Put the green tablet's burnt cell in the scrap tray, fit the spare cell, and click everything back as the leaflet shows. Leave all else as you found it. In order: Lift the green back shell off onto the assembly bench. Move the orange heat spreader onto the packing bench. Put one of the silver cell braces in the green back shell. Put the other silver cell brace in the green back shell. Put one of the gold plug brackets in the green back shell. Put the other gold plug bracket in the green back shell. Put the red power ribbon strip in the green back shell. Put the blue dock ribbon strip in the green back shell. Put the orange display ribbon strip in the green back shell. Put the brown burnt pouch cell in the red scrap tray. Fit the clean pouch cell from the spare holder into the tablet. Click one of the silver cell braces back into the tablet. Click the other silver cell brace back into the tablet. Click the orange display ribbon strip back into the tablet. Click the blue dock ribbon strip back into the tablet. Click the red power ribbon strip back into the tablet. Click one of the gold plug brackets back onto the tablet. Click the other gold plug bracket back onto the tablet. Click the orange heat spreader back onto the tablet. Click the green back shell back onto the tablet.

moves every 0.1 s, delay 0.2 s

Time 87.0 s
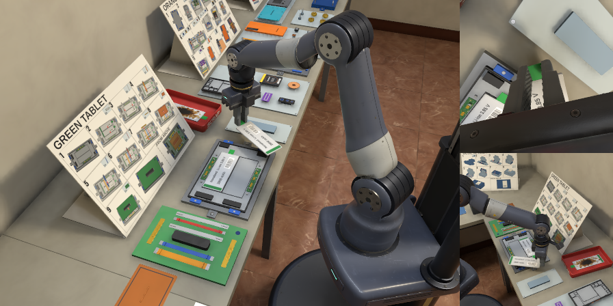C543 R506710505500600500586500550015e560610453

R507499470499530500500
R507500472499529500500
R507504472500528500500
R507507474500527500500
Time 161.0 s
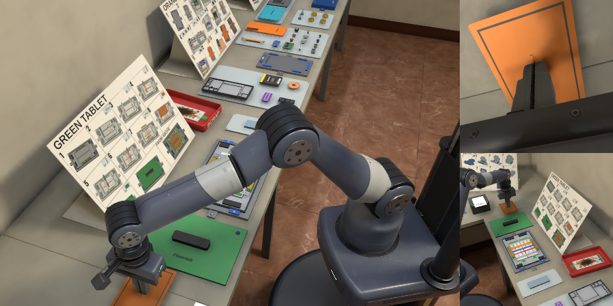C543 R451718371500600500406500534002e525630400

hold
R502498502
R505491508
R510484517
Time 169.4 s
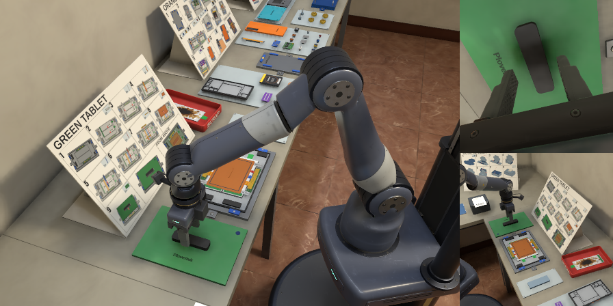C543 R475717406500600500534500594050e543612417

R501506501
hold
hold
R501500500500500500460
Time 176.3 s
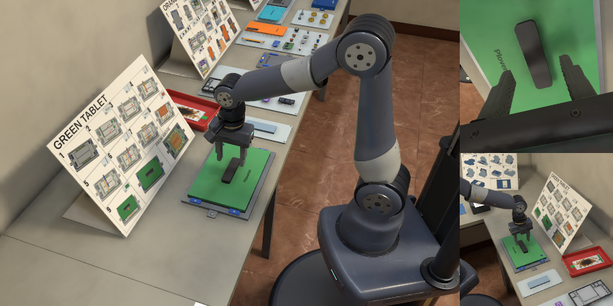C543 R499707464499600500406499534060e564604435

R500468500
R500477500
R500485500
hold
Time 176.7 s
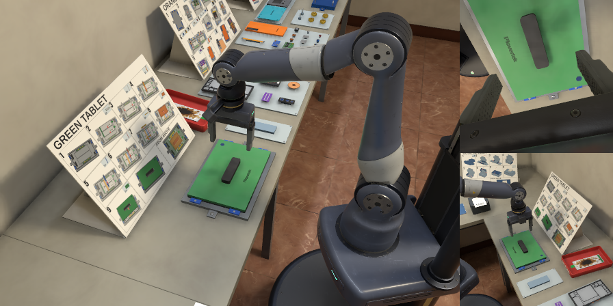C543 R499690464500600500406500534100e571602432

hold
hold
hold
hold
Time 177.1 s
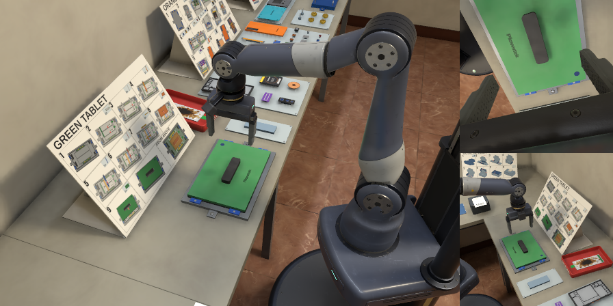C543 R499688464500600500406500534100e572602432

hold
hold
hold
hold
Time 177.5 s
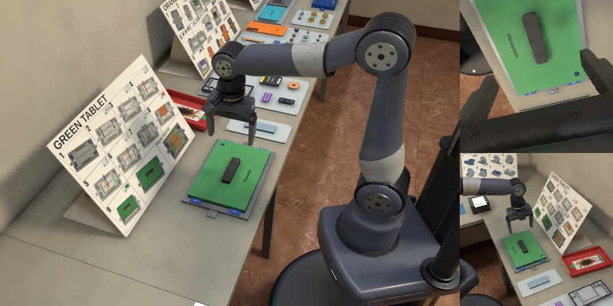C543 R499688464500600500406500534100e572602432

hold
hold
hold
hold
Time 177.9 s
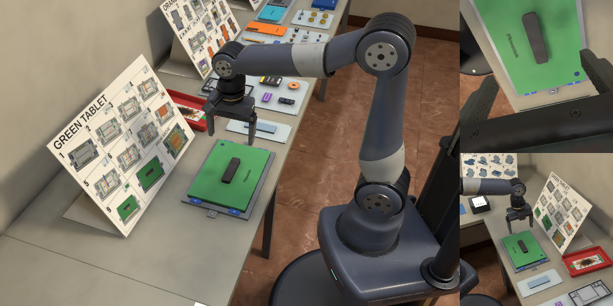C543 R499688464500600500406500534100e572602432

done
